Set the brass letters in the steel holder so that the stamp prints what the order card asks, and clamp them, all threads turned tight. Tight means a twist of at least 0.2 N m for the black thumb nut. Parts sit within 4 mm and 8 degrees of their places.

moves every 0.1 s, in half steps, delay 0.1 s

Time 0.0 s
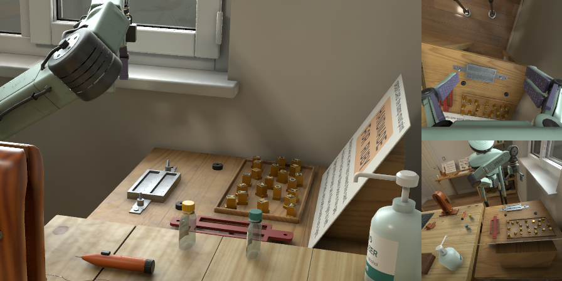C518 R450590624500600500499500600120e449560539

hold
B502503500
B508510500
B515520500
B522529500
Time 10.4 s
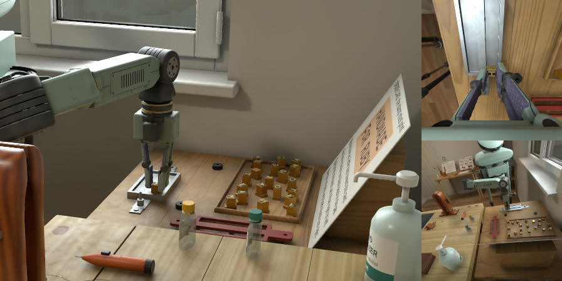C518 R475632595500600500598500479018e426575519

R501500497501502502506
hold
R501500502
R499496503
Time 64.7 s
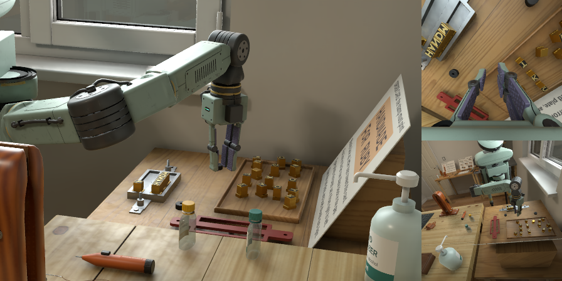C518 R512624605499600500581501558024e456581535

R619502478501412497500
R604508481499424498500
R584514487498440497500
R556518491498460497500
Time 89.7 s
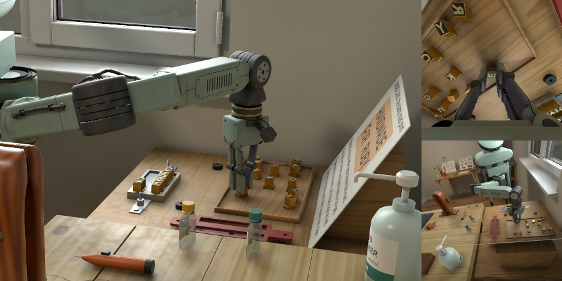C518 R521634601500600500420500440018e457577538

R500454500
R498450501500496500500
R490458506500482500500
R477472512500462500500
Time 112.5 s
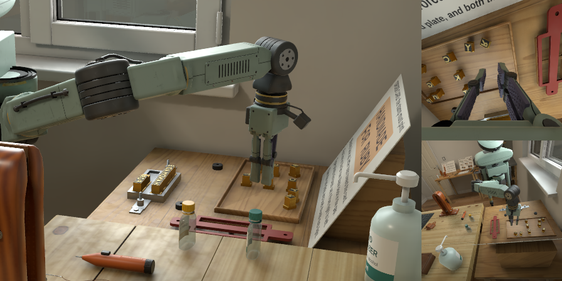C518 R535625591499600501444500417024e458571541

R563514483499554498500
R532516491499528498500
R512514497
R500510500
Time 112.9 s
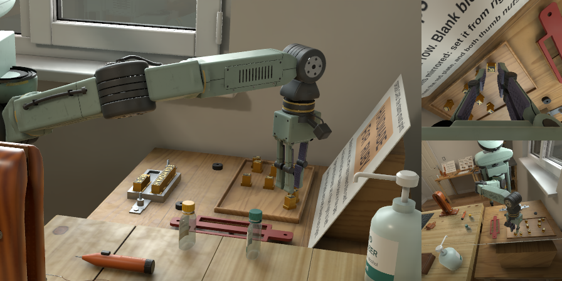C518 R546627588499600500420499440024e465573549

hold
hold
hold
R501508502502504499500
R503516501502506499500
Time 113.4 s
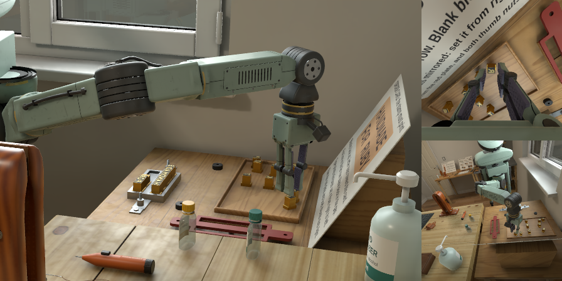C518 R546628588500600500420500440024e465573548

R502524499500504500500
R500524500
R500518500
R500510500
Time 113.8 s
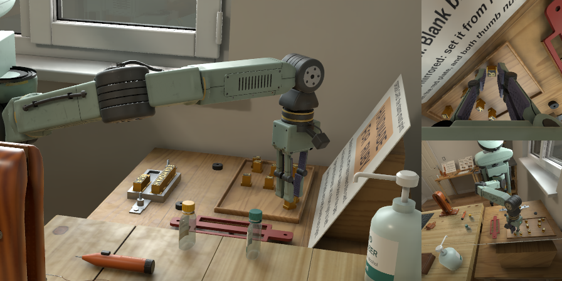C518 R546633588500600500418500442024e465575548

R500504500
R500502500500500500491
hold
hold
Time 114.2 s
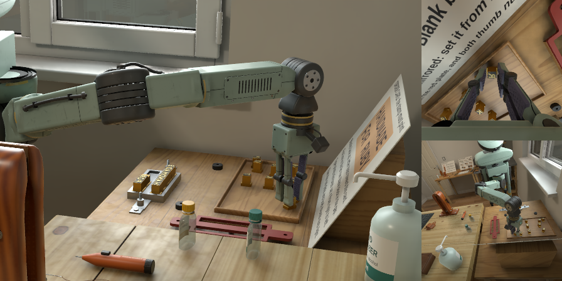C518 R546634588500600500418500442023e465576547

hold
R500498500
R500486500500500500496
R500470500
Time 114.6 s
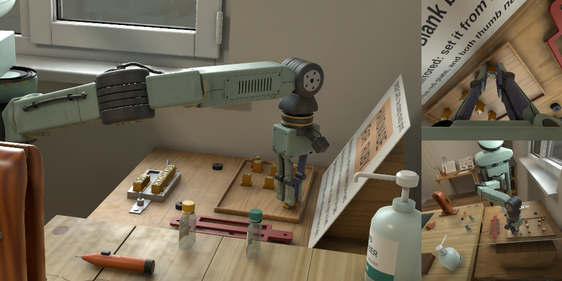C518 R546634588500600500418500442018e465576547

R500454500
R497446502500498500500
R479458508500482500500
R456474516500462500500
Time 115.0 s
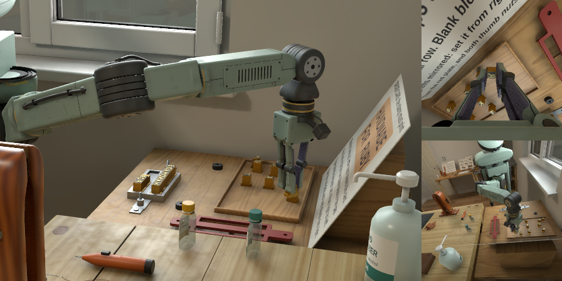C518 R546626588500600500419500442018e464572549

R427484523500438500500
R405490530500420500500
R396494534501412502500
R395496536499408503500
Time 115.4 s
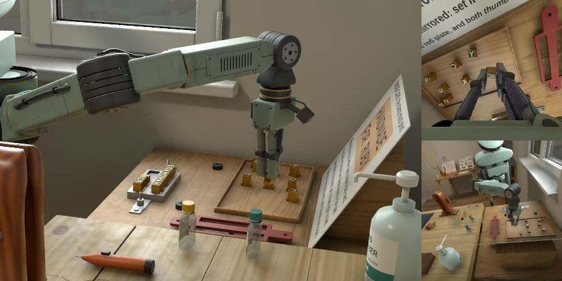C518 R532622593501600500448501415018e457569542

R393496537499406503500e468516461
R393498537499406503500
R394498535501408502500
R394500535501408502500
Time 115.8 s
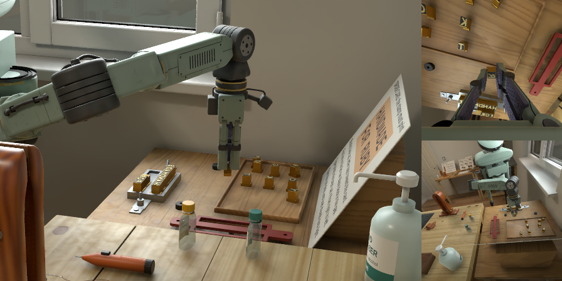C518 R510621600501600500512499401018e449571534

R391502537499406503500
R395502536499408503500
R395504536499408503500
R398506534499412503500
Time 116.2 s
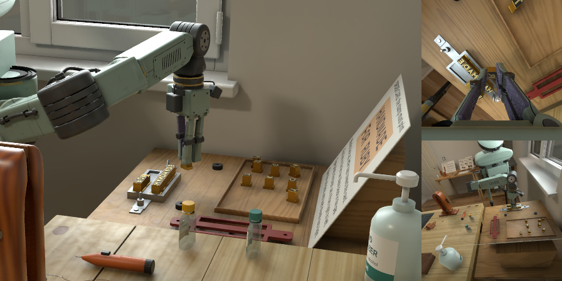C518 R488621607502600500570499429018e446576529

R415510531499426503500
R436514522500444504500e496498498
R467516512502470503500e489488498
R488514503
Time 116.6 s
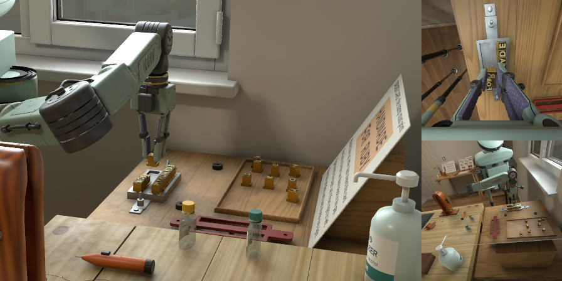C518 R471623613501600500596499473018e447579528

hold
R501504502500500500500
hold
hold
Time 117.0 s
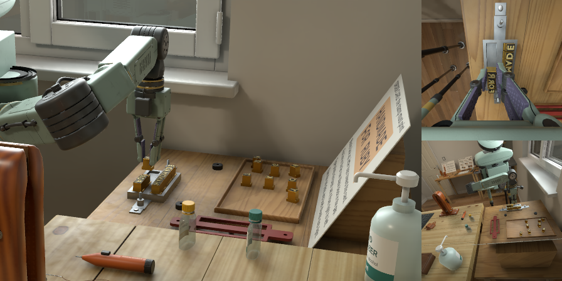C518 R469625614500600500597500478018e446579527

R499510498500498500500
R499520498
R500526500
R500526500
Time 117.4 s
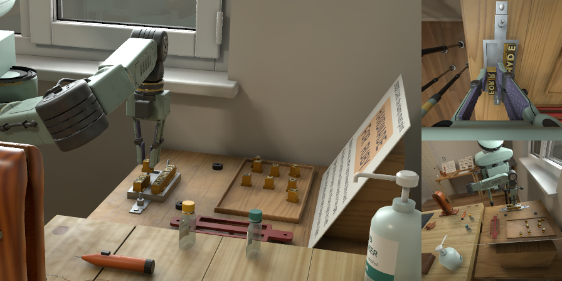C518 R469627614500600500598500479018e446580527

R500524500
R500520500
R499514498
R498506497
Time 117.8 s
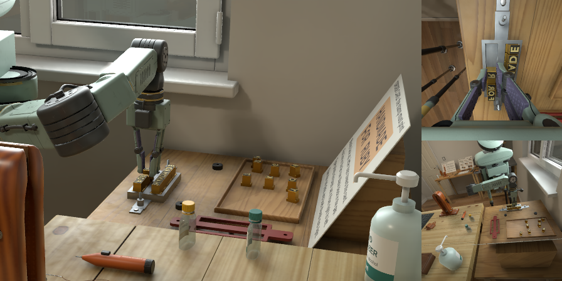C518 R469632614500600500598500479018e446582527

R500502496
hold
hold
R499502498498500501510
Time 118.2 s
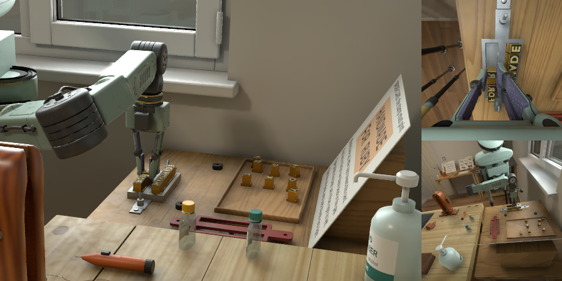C518 R469633613500600501598500479018e446582526

R499502498498500501506
hold
hold
R500496500
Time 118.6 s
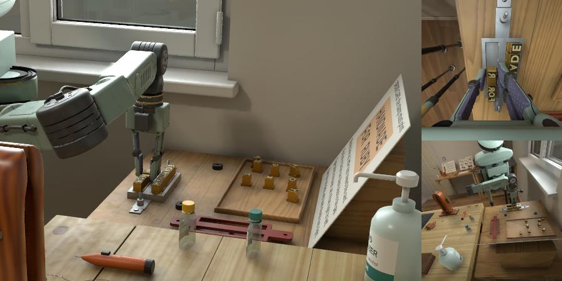C518 R469633613500600500598500479024e446582526

R500488500
R500482500
R500476500
R509478504500510500504
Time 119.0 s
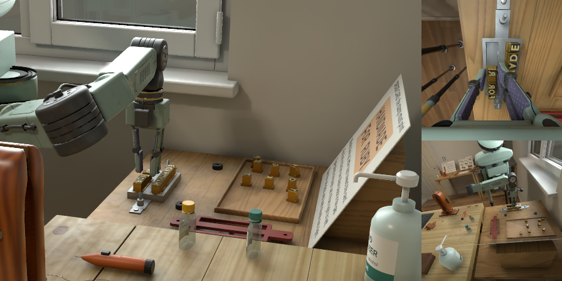C518 R469630613500600500598500479024e446581527

R520480509500528500500
R537484517500552500500
R553488523500576500500
R565492527500588500500e529472534
